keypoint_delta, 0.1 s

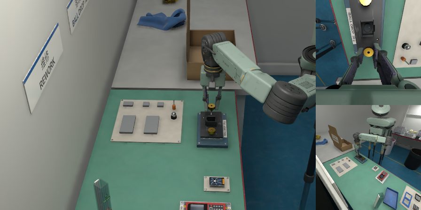R 155 980 1359, -1 100 0, -99 -1 14, 24. Base. Camera 1059, -2 58 81, 100 4 0

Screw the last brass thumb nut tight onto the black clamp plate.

R500501500495500501504500499 B500500500
